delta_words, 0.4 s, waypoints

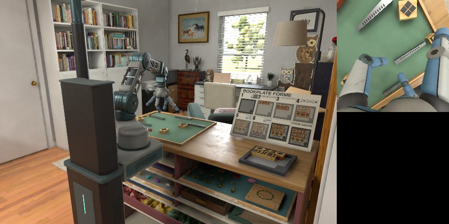R -49 403 1594, 0 100 8, 51 -7 86, 45, tips 0 -32 158, 123 0 139, 0 32 158, -124 0 139. Base. Camera 500, 0 26 97, 100 1 0

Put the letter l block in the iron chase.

R left 76 down 15 away 91 ccw 2 close 1i500500501m500500500r500500500
